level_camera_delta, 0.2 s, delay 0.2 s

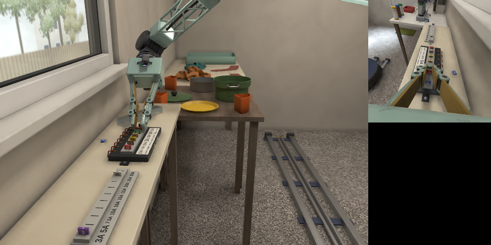R -149 318 937, -6 64 -77, -100 0 8, 18. Camera 376, 0 33 95, 100 1 0

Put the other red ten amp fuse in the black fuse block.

R501500511501501500495
